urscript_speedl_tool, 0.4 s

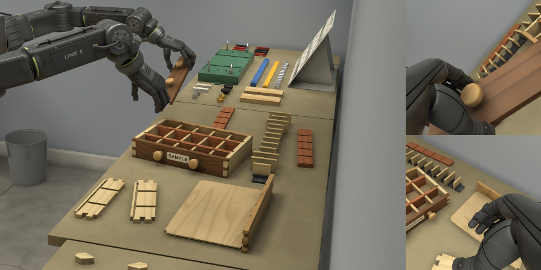R -113 458 1341, -16 88 45, 98 21 -7, 44, tips 13 11 105, 17 67 106, 3 67 105, -10 68 102, -23 69 92. L -54 526 1878, 29 96 4, -92 27 28, 52, tips 13 -11 106, 17 -75 107, 4 -75 105, -10 -76 102, -22 -75 92. Base. Camera 720, 2 38 93, 100 -4 0

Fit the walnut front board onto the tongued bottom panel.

speedl(in_tool([0.110, 0.050, 0.025, 0.09, 0.17, -0.01]), a=5) # right
rq_move(118) # right
set_thumb([0.000, 0.000, 0.000]) # right
set_index([0.000, 0.000, 0.000]) # right
set_middle([0.000, 0.000, 0.000]) # right
set_ring([0.000, 0.000, 0.000]) # right
set_little([0.000, 0.000, 0.000]) # right
speedl(in_tool([0.221, -0.066, -0.040, 0.55, -0.18, 0.17]), a=5) # left
rq_move(138) # left
set_thumb([0.000, 0.000, 0.000]) # left
set_index([0.000, 0.000, 0.000]) # left
set_middle([0.000, 0.000, 0.000]) # left
set_ring([0.000, 0.000, 0.000]) # left
set_little([0.000, 0.000, 0.000]) # left
set_base([0.000, 0.000, 0.000])
